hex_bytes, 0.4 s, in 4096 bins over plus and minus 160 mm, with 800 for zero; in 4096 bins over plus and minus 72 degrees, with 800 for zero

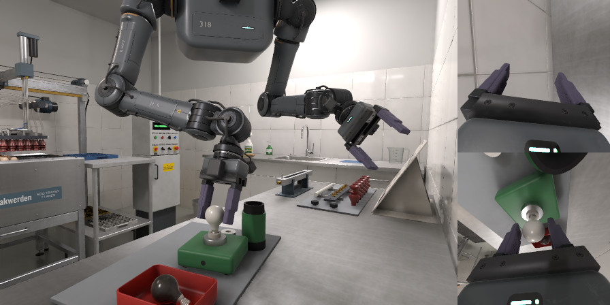R -26 177 580, -18 94 -30, 85 0 -52, 56. L 351 28 617, 26 58 -77, -35 80 48, 94. Base. Camera 282, 0 7 100, 100 -1 0

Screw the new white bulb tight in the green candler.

7FD80180C7EC84C4C5689800800800800800800000800800800
